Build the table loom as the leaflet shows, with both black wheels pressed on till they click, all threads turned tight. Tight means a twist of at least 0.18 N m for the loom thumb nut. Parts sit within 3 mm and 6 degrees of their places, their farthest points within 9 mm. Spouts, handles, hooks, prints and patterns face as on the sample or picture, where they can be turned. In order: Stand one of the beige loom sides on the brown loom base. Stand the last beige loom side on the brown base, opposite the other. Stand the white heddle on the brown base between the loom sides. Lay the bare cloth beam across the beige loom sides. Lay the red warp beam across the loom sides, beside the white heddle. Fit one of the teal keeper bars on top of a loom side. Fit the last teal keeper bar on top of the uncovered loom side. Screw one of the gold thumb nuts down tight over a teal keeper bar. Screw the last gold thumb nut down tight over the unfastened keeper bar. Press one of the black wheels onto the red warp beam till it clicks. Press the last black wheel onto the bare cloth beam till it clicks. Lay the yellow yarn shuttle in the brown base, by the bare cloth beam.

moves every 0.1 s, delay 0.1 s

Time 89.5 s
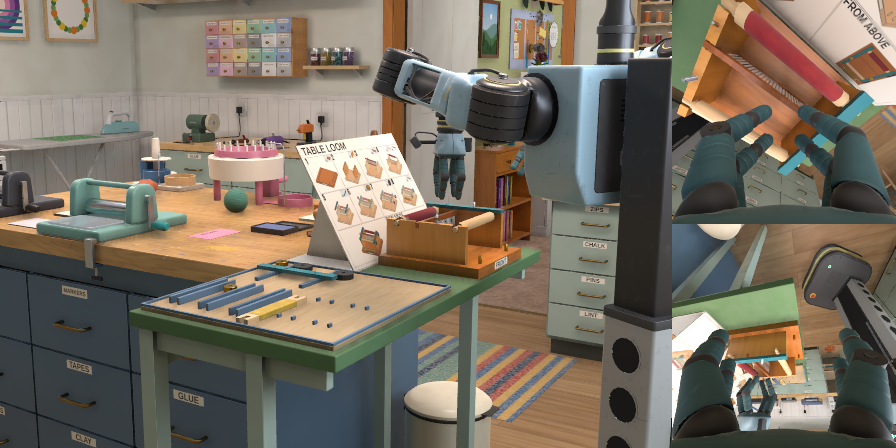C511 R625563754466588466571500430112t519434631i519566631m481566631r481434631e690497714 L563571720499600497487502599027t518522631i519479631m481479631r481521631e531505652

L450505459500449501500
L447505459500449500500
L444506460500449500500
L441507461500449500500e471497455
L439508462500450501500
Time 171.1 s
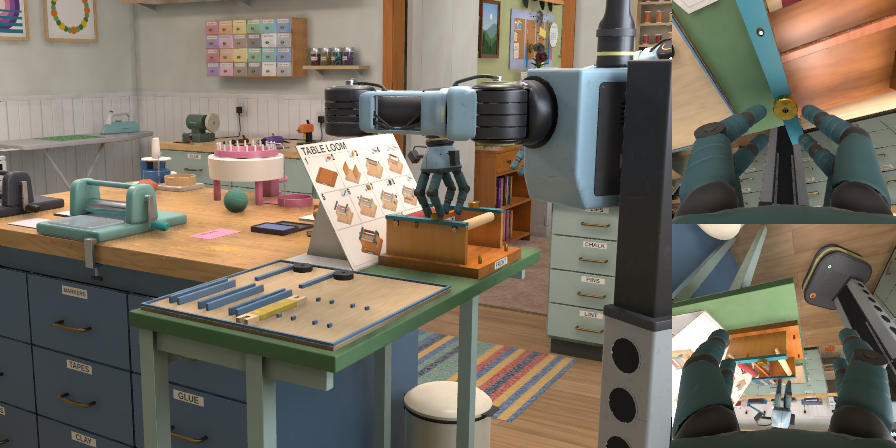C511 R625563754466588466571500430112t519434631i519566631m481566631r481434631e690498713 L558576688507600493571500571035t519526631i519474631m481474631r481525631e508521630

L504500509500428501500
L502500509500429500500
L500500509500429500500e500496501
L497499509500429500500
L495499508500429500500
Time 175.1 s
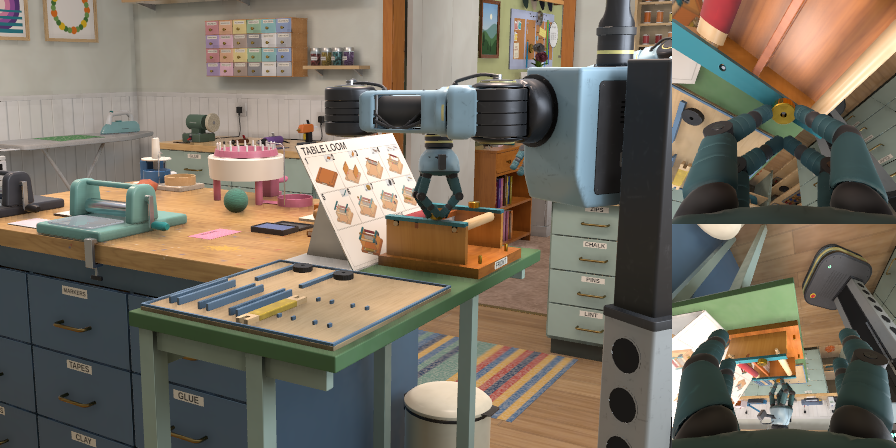C511 R625563754466588466571500430112t519434631i519566631m481566631r481434631e690497713 L555577686499600491600500494018t519517630i519482631m481494627r481505627e508521630

L490500503500572500500e500498501
L491500505500571500500e501499502
L493500507500571500500e501499502
L495500509500572500500e501499502
L497500509500572500500e500498500
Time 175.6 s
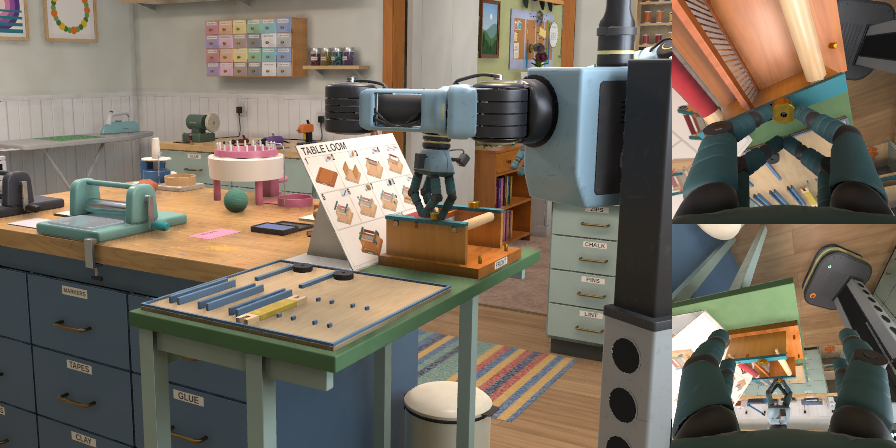C511 R625563754466588466571500430112t519434631i519566631m481566631r481434631e690498713 L551577689492600496545500410018t519517630i519482631m481494627r481505627e508520630

L499500509500569500500
L500500508500563500500
L501500506500549500500t500493498i500512496m500505498r500495498
L501500503500531500500t500501500i500501500m500499500r500499500
L500500501500516501500t500502500i500498500m500498500r500502500
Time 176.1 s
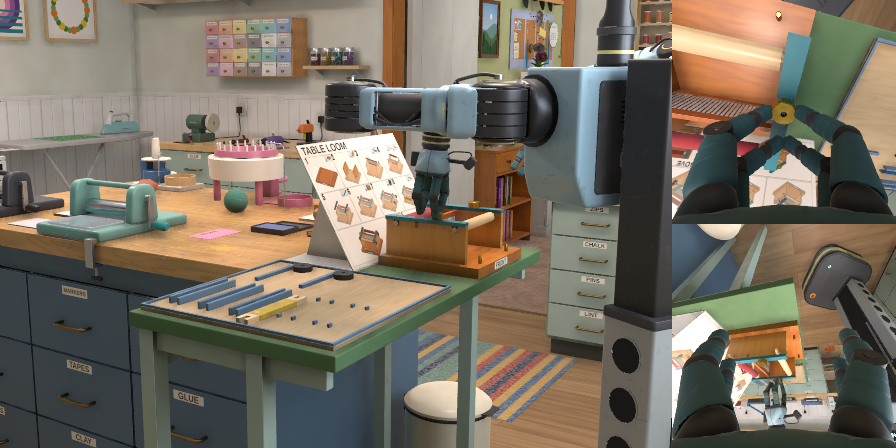C511 R625563754466588466571500430112t519434631i519566631m481566631r481434631e690498713 L551577693492600503458500409019t519517631i519482631m481494627r481506627e508519630

L500500500t500504500i500496500m500496500r500504500
Lt500507500i500492500m500490502r500512502
Lt500508500i500492500m500487503r500514503
Lt500504500i500496500m500487503r500513503
Lm500491502r500510502
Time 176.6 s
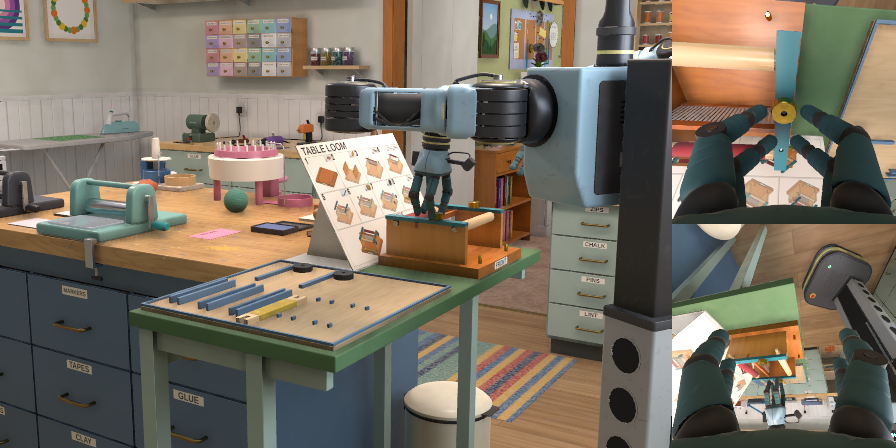C511 R625563754466588466571500430112t519434631i519566631m481566631r481434631e690498713 L551577693492600504449499414036t519526631i519473631m481481629r481519630e508519630

L500499498501497499500m500494501
L499498496501486499500i500501500r500504501
L498497494500470500500m500498501
L498496492500453500500
L499496490500439500500
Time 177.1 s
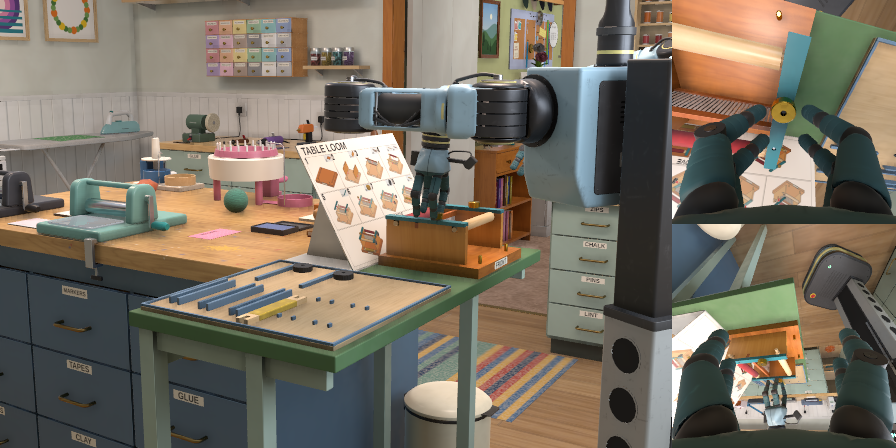C511 R625563754466588466571500430112t519434631i519566631m481566631r481434631e690498713 L550577692491600502476500403035t519526631i519474631m481475631r481525631e508519630

L501497489500432500500
L503499488500428500500e500500501
L505499489500427500500e500499501
L506500490500427500500e500500501
L508500492500427500500e500502501
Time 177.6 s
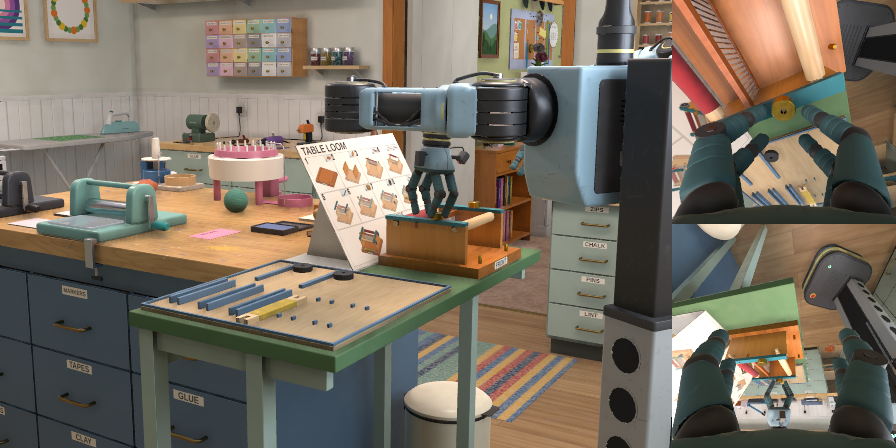C511 R625563754466588466571500430112t519434631i519566631m481566631r481434631e690497713 L552576688493600495564500423035t519526631i519474631m481475631r481525631e508519630

L509499494500427500500e500502501
L510499496500427500500e500501501
L511499498500427500500
L511500500500427501500
L510499503500427500500
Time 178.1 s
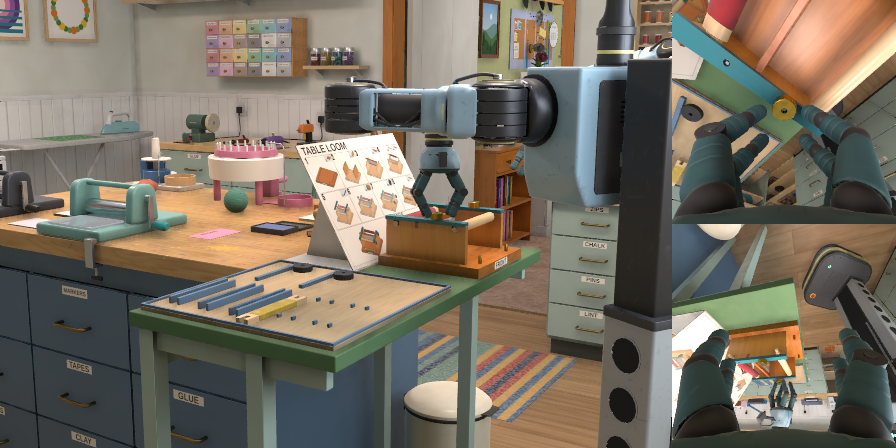C511 R625563754466588466571500430112t519434631i519566631m481566631r481434631e690497713 L556576686501600492598500519035t519526631i519474631m481475631r481525631e508520630

L509499505500427500500
L507499507500427500500
L505500508500427500500
L503500509500427500500e500498501
L501500509500427500500e500497500
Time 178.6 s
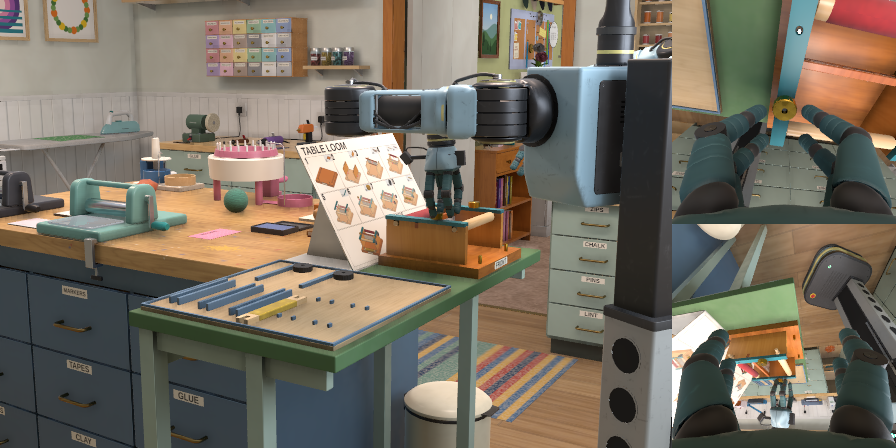C511 R625563754466588466571500430112t519434631i519566631m481566631r481434631e690497713 L559576690508600498520501598035t519526631i519474631m481475631r481525631e508521630

L499499509500427500500e500496500
L496499509500427500500
L494499508500427500500
L492500507500427500500
L491500505500427500500
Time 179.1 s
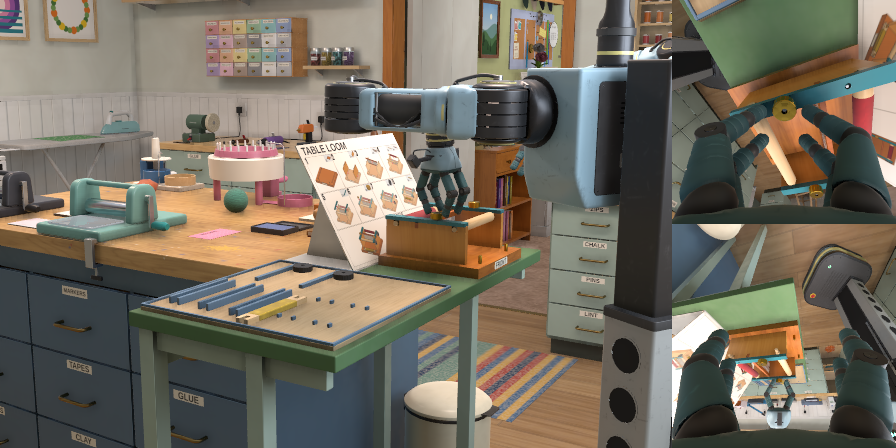C511 R625563754466588466571500430112t519434631i519566631m481566631r481434631e690498713 L558576694506600505430501572035t519526631i519474631m481475631r481525631e508520630

L490501503500427500500
L490501500500428500500
L490502498500433500500
L491503497501441500500t500495500i500506500m500506500r500494500e501498501
L494502497501458500500t500488500i500512500m500512500r500488500
